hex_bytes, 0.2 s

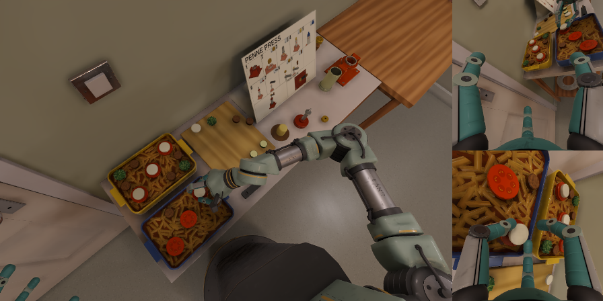R -44 751 157, -67 74 -8, -47 -34 81, 41, tips 0 -30 147, 22 13 146, -25 15 146. L -370 593 -92, 35 34 87, 91 9 -41, 142, tips 0 82 147, 71 -41 147, -71 -41 147. Base. Camera 840, 7 92 38, 100 -7 0

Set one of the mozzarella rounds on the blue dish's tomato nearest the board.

7D47E8834800800800D01800800800800800800800800800800800800800800800000800800800800800800800800800800800800
